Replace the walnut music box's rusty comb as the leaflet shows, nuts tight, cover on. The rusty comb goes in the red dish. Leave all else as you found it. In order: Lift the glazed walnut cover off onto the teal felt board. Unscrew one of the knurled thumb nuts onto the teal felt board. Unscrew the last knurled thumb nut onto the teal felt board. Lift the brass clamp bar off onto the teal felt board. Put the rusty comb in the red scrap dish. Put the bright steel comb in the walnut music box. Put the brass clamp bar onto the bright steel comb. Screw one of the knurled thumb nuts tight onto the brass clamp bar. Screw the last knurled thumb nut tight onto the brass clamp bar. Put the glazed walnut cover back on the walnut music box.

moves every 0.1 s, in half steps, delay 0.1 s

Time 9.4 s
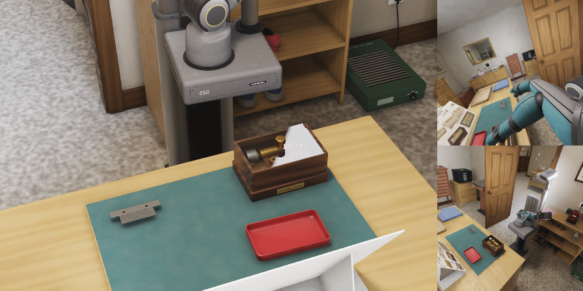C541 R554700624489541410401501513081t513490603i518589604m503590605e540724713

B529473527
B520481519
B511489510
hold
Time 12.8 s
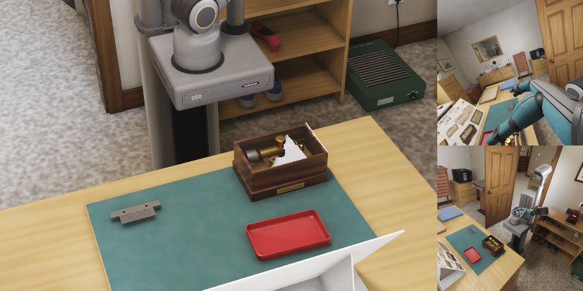C541 R552691615495543410400501505081t513490603i520589604m505590605e530715701

R440482455530492484500e484454482
R420478442538490479500e476440473
R403480432545486474500e465428466
R390480427544478466500e450418468
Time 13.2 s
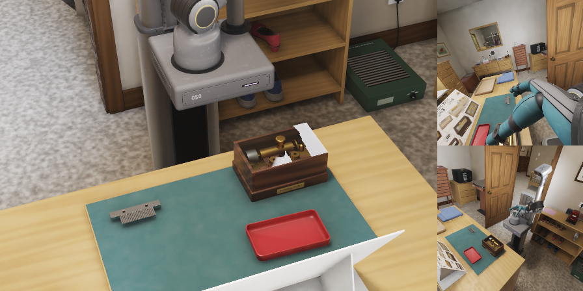C541 R541689608505559420401510502081t513490603i520589604m505590605e526706697

R384486428541468458500
R380500431534464453500e406408488
R374528442529476456500e389412498
R375566453528494468500e379420501
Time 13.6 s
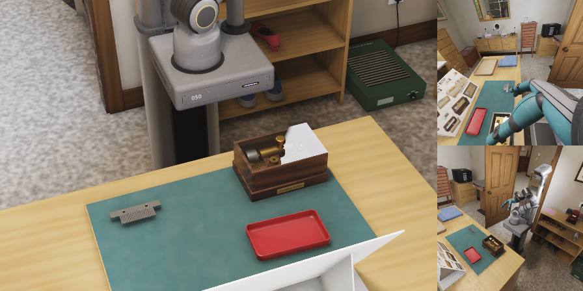C541 R526688599529570434405531491081t513490603i520589604m505590605e518695694

R384608460530506482500e374430494
R403624464524512497500e379444485
R423620466515512510500e391456480
R445610467505508520500e404466474
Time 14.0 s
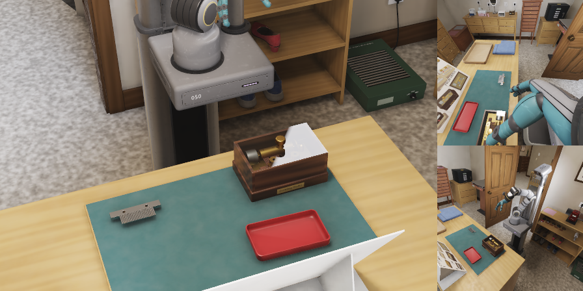C541 R509702593535575444409542498081t513490603i520589604m505590605e499683694

R466604468497500525500e417472466
R486606468494492529500e428478457
R506608469492484529500e441482449
R525610475490478530500e454486443
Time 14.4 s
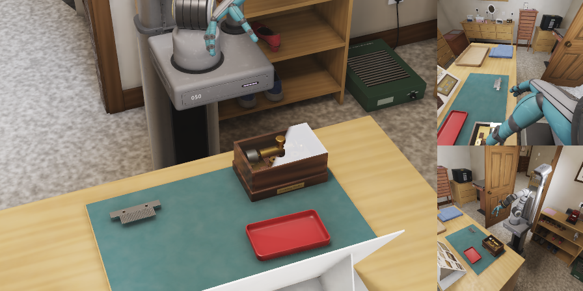C541 R503719588525578443404529498081t513490603i520589604m505590605e485679690

R540610481490470530500e469488444
R551606489489464528500e481492444
R558600499489462524500e491494449
R559592507490460519500e500496454
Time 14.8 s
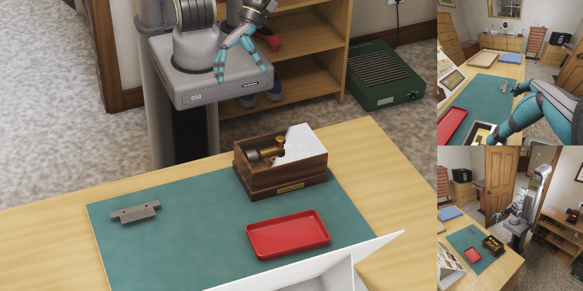C541 R508736585522579442403514482081t513490603i520589604m505590605e478676681

R558584515492462517500e505498461
R553574517494464515500e510498466
R545562518495470511500
R535548518497474508500
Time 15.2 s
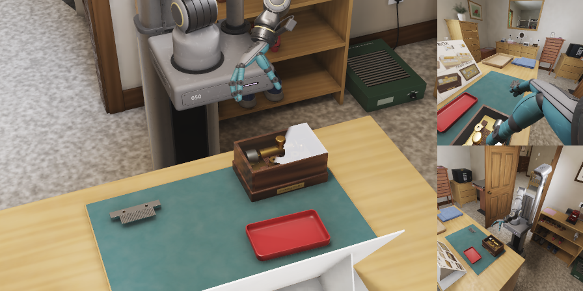C541 R518750588526579444408502460081t513490603i520589604m505590605e479676673

R524536513499482504500
R515520508500488502500
hold
hold
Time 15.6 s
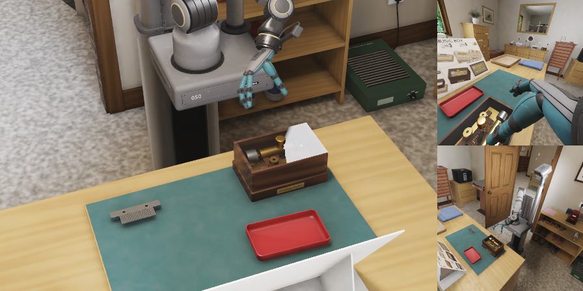C541 R522754590529579445412500453081t513490603i520589604m505590605e480676671

R500502500
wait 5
R498500496
hold
hold
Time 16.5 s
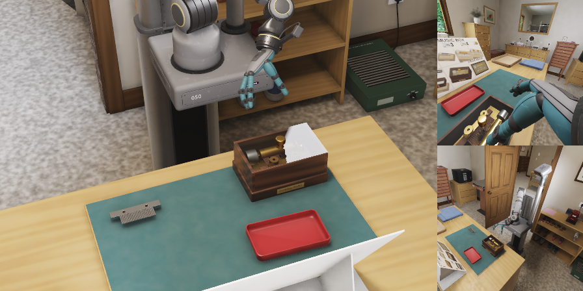C541 R522755590529579446412500453081t513490603i520589604m505590605e480676671

hold
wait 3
Re507500507
hold
Re512502513
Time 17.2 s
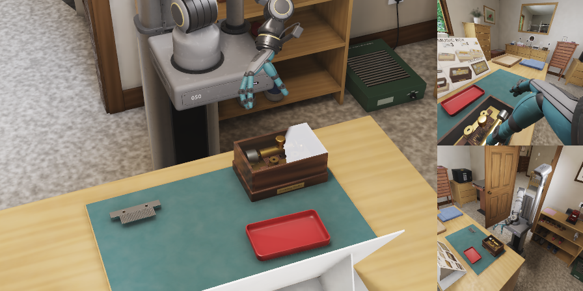C541 R522755590529579446412500453081t513490603i520589604m505590605e481676672

hold
Re514502516
R500498498e517502520
Re521502524
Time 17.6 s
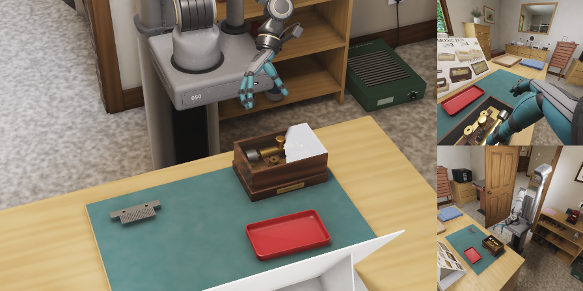C541 R522755590529579446412500453081t513490603i520589604m505590605e483676674

Re524504527
Re530506532
Re538510542
Re547516548
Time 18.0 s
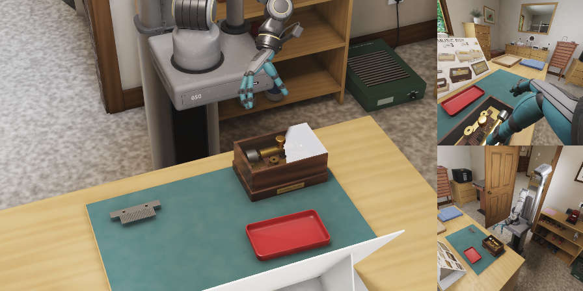C541 R522755590529579446412500453081t513490603i520589604m505590605e487677679

Re555522555
Re560528561
R501510494t500505501i500492501m500494500e560526543
R508526487t500511501i500486501m500489500e561524516
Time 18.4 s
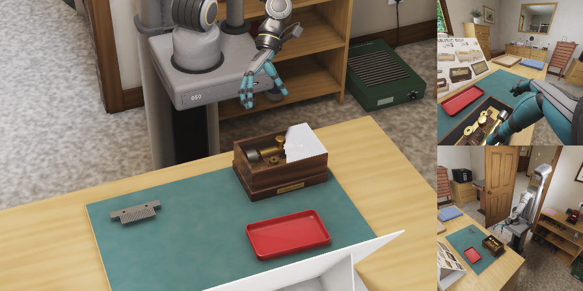C541 R522755590529579446412500453081t513490603i520589604m505590605e493679686

R513542476500500502500t500512501i500486501m500488500e567524491
R518556467t500513500i500489500m500488500e580532482
R521562461502498502500t500511500i500489500m500488500e587538475
R521566457t500512500i500491500m500488500e587544469
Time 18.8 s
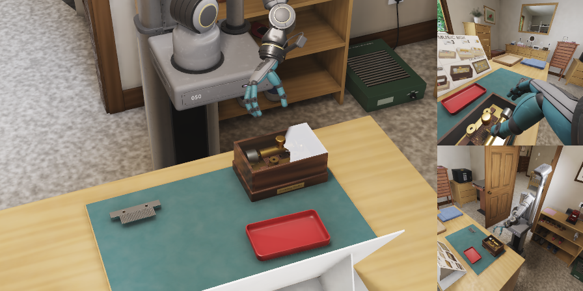C541 R524761586529579446412499453058t513504605i520572606m505575605e504683687

R520566455t500504500i500499500m500498500e580544464
R521566457t500508499i500497499m500497499
R517558461t500502500i500498500m500497500
R512546470m500497500
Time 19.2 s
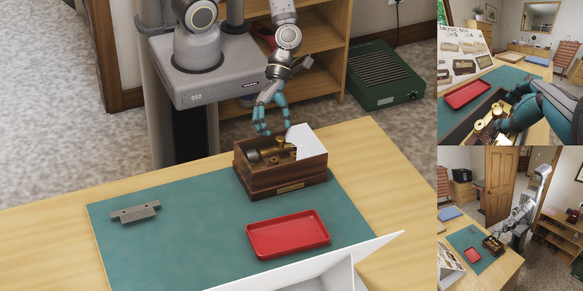C541 R528771580529579446412499452042t513513604i520566605m505568605e517690682

R507532479t500505500i500496500m500495500e534530486
Rt500501500i500499500m500499500
hold
Ri500502500
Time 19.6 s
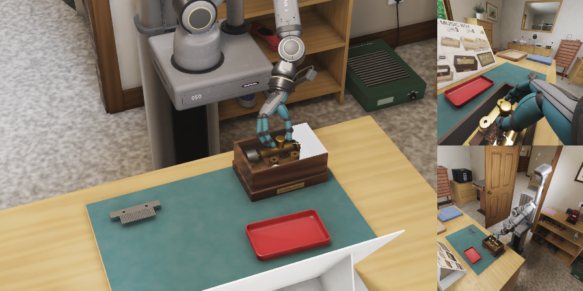C541 R529776577529580447412500452036t513515604i520563605m505564605e524696679

Rt500504500i500495500m500495500
Ri500495500m500495500
Ri500495500m500495500
Rt500504500i500495500m500495500
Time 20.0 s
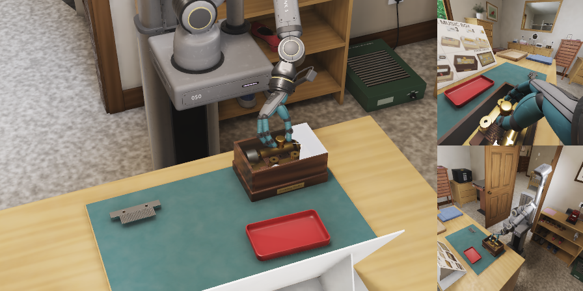C541 R529776577529579447412500452030t513518604i520560605m505561605e524696679

Rt500504500i500495500m500495500
Rt500504500i500495500m500495500
Rt500504500i500495500m500495500
Rt500504500i500494500m500495500
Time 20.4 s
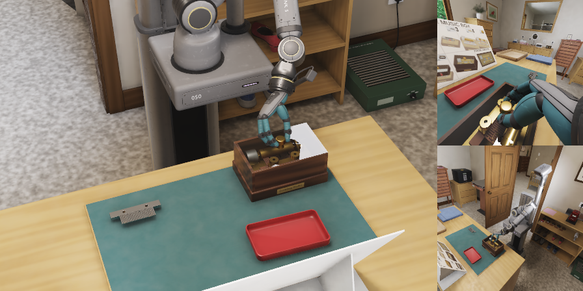C541 R529776577529579447412500452020t513522605i520555606m505554605e524696679

Rt500499500i500499500m500495500
Rt500501499i500498499m500500499
Rt500506499i499496499m500499499
Rt501511497i499494498m500498498
Rt500509498
Ri499494498m500497499
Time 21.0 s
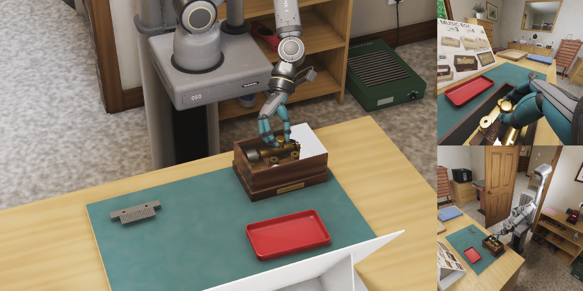C541 R529776577529579447412500452017t513524604i520553606m505552605e524696679

Rm500497499
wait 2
R498488498t501508498i499493498m500497499
R498476498
R498452498t501509498
R498430498t501510497m500496498
R489410489t502511497
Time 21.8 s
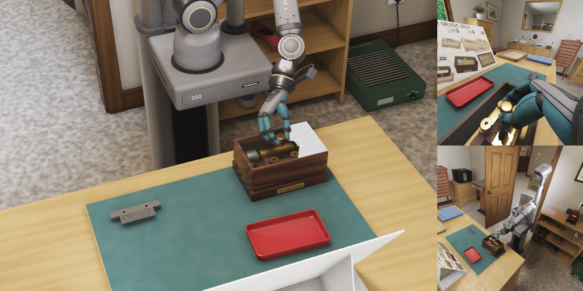C541 R529774577529580447412500452016t513524604i520553605m505552605e522694679

R475402475i499493498e436450490
R453412450500502500500m500496499e444458471
R434430428500504500500e458470453
R420450413e474482441
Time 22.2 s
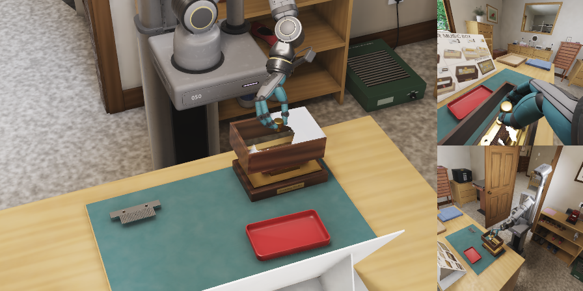C541 R527760574529580447412500452016t513524604i521552605m505552605e513687678

R413464406498506500500e483490434
R411476403
R409486403498506500500
R411494401
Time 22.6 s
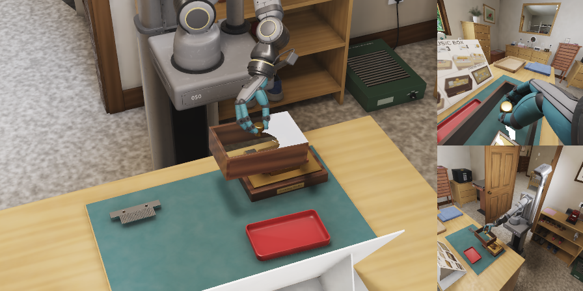C541 R514753560527580446411500454015t512524604i521552605m505551605e510685668

R409500401500506500500
R409510401
R411518403500506500500
R413532404
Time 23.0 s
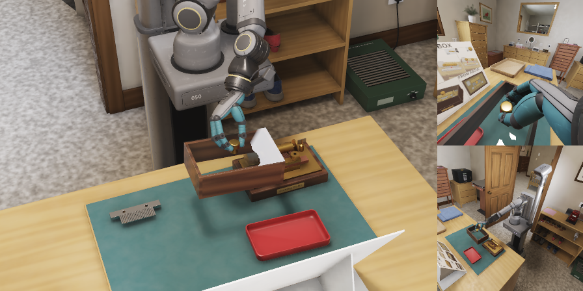C541 R501753544526580445410499457015t512524604i521552605m505551605e509687655

R416544408498504498500e494548402
R420560413498504498500e498560405
R428576423498506498500e502570409
R442590437t504511497i498493498e503574417
